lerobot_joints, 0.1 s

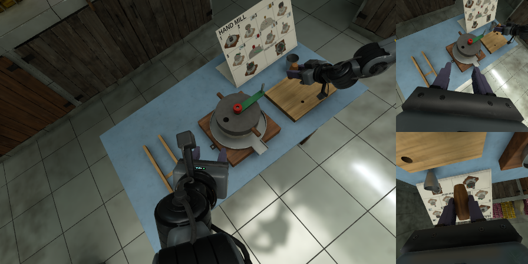R joints 65 82 -104 106 -4 -50 115, 506 -554 171, 67 -45 -59, 55 84 -1, 31. L joints 107 22 -102 76 -44 26 -95, 637 -27 442, 19 -65 -73, -96 -27 -1, 50. Torso joints 455. Base. Camera 539 77 867, 31 -31 -90, -90 -39 -18
{"right_j1.pos": 65.0, "right_j2.pos": 82.2, "right_j3.pos": -104.4, "right_j4.pos": 106.2, "right_j5.pos": -4.0, "right_j6.pos": -50.2, "right_j7.pos": 114.8, "right_grip.pos": 33, "left_j1.pos": 106.8, "left_j2.pos": 22.5, "left_j3.pos": -101.7, "left_j4.pos": 76.1, "left_j5.pos": -43.9, "left_j6.pos": 26.4, "left_j7.pos": -94.8, "left_grip.pos": 53, "t1.pos": 454.8, "forward.pos": 0.0, "left.pos": 0.0, "turn_left.pos": 0.0}

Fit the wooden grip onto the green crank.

{"right_j1.pos": 67.7, "right_j2.pos": 82.3, "right_j3.pos": -100.8, "right_j4.pos": 109.8, "right_j5.pos": -10.3, "right_j6.pos": -49.6, "right_j7.pos": 114.0, "right_grip.pos": 0, "left_j1.pos": 106.8, "left_j2.pos": 22.5, "left_j3.pos": -101.7, "left_j4.pos": 76.1, "left_j5.pos": -43.9, "left_j6.pos": 26.4, "left_j7.pos": -94.8, "left_grip.pos": 53, "t1.pos": 454.8, "forward.pos": 0.0, "left.pos": 0.0, "turn_left.pos": 0.0}
